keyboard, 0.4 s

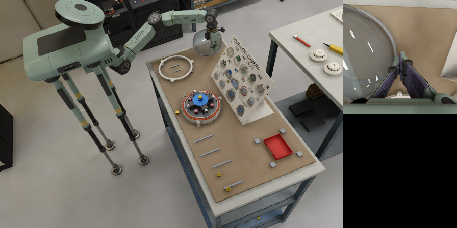R 105 1251 1429, 3 100 -8, 33 -9 -94, 0. Base. Camera 1312, -11 80 59, 99 14 0

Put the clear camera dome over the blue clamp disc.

> r5
